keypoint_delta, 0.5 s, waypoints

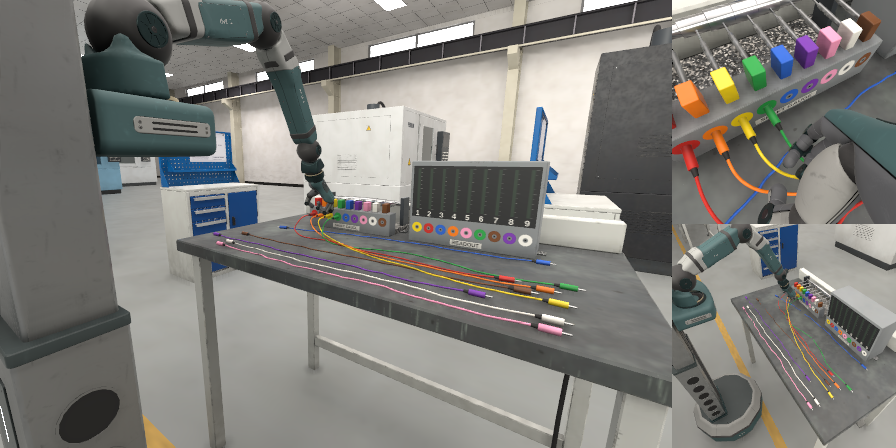R -75 181 1122, -44 78 43, 87 50 -1, 12, tips 17 28 106, 17 66 108, 7 44 74. Base. Camera 260, 0 20 98, 100 0 0

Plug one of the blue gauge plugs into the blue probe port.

R448497538507529442513515476t500500500i500500500m500500499 B500500500
